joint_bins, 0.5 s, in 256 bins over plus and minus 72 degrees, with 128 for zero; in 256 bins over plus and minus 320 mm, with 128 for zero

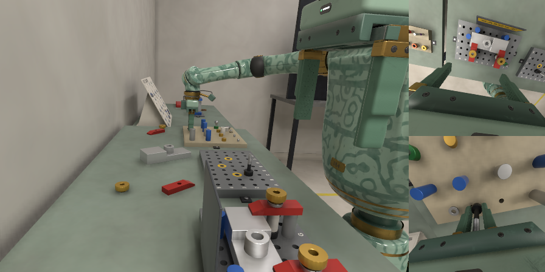R joints 87 63 -91 74 116 -93 -140, 519 -478 23, 0 0 -100, 0 100 0, 23. L joints 118 69 -93 113 148 -127 90, 420 343 224, -1 -1 -100, 0 -100 1, 110. Torso joints 311. Base. Camera 582 597 269, -11 -96 -25, -99 10 6

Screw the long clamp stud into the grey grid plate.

138 133 131 142 136 111 134 0 128 128 128 128 128 128 128 255 128 128 128 128
